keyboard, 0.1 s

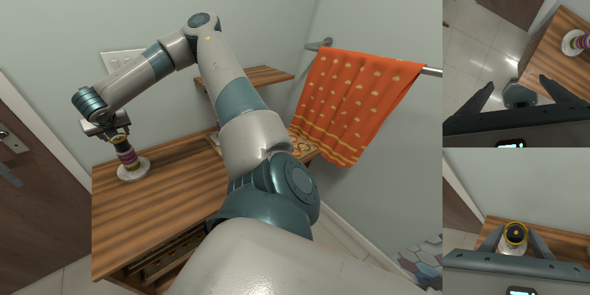R -422 391 520, -37 76 53, 82 0 57, 67. L -490 298 157, 0 100 0, 40 0 92, 128. Base. Head -66 41. Camera 603, 0 66 75, 100 0 0

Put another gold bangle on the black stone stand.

R> f9 x8
